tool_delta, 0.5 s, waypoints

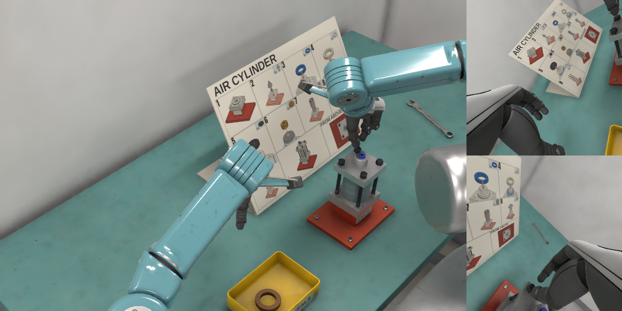R 260 817 986, 0 100 0, 72 0 69, 3, tips 14 33 124, 17 57 123, 7 45 63. L 5 833 806, 0 100 0, 26 0 -97, 57, tips 15 -10 124, 21 -83 126, 4 -83 125. Base. Camera 1005, 0 66 75, 100 0 0

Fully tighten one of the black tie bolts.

R472501490500500371506t501496501i499506502m500499510 L501499500499501499501t500500500i500500500m500500500 B500500500
